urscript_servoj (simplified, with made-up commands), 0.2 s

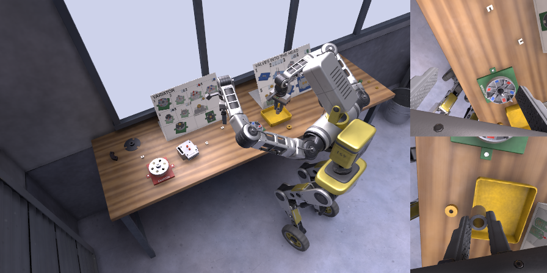R joints 120 17 -110 103 -64 76 -17, 381 -24 139, 0 -1 -100, 100 7 -1, 22. L joints 132 46 -113 77 -65 104 -114, 472 308 285, 0 0 -100, 61 -80 0, 110. Torso joints 343. Base. Camera -298 1018 1371, 52 -38 -77, -67 -74 -9
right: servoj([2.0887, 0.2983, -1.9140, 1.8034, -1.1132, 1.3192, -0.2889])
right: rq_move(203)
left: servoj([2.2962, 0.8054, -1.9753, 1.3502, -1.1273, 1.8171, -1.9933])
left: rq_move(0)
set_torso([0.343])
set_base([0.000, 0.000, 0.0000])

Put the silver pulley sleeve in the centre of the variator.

right: servoj([2.0702, 0.1019, -1.9218, 1.5837, -1.0578, 1.3049, -0.0354])
right: rq_move(255)
left: servoj([2.2953, 0.8066, -1.9756, 1.3514, -1.1271, 1.8160, -1.9931])
